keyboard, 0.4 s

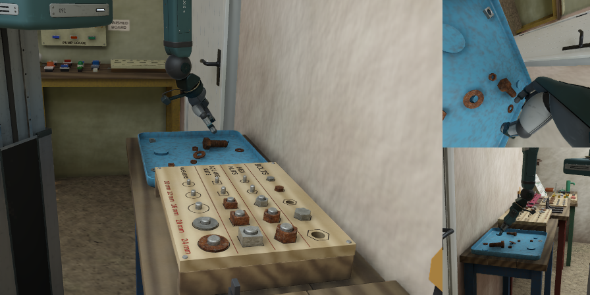R -7 398 1349, 56 80 -24, 5 25 97, 32, tips 15 14 124, 15 80 126, 6 43 74. Base. Camera 486, 1 32 95, 100 -5 0

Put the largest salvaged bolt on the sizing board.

> a18 f9 w44 k4 q12 l4
